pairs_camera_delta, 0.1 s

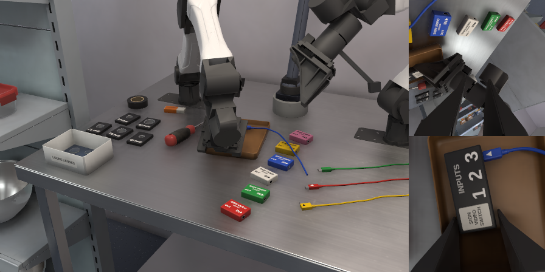R 61 3 1150, 13 61 78, 97 10 -24, 52. L 216 -76 976, -67 74 5, -25 -17 -95, 28. Camera 548, -3 -89 -46

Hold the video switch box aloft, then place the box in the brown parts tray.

R: rotation rx=+0.0 ry=+0.0 rz=+0.1 grip=+4 | L: position x=+0 y=+0 z=+0 rotation rx=-0.1 ry=+0.0 rz=+0.0
